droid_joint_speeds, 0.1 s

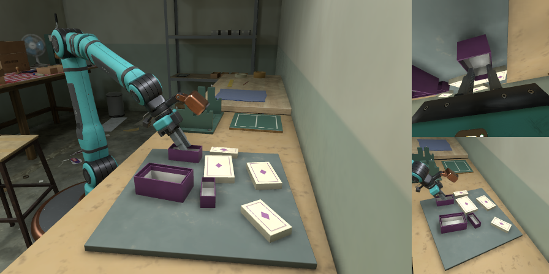R joints 36 -14 122 23 44 -42, 538 -275 64, 55 -7 -83, 12 99 0, 28. Camera 699 -1070 421, -10 92 -37, 99 11 0

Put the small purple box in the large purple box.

[-0.01, -0.01, -0.02, -0.08, -0.01, 0.03, 0.69]
